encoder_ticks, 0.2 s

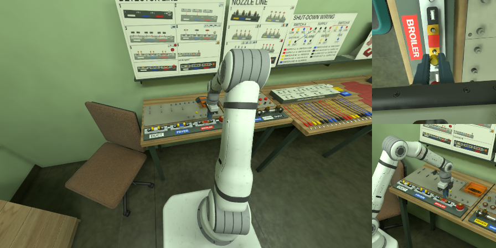R joints 12 29 101 0 49 75, 585 -109 60, 1 0 -100, 100 5 1, 13. Torso joints 410. Camera 3 138 627, 69 -11 -72, -15 -99 0
2181,2381,3200,2048,2608,2903,13,410

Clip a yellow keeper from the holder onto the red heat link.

2181,2390,3204,2048,2594,2903,0,410
